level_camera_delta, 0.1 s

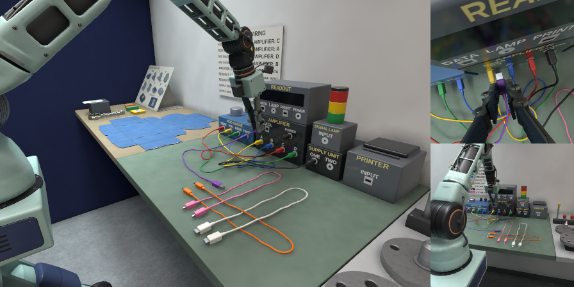R 134 239 816, 26 95 20, 57 2 -82, 15. Base. Camera 355, -1 35 94, 100 3 0

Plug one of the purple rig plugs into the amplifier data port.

R501500501500500500485
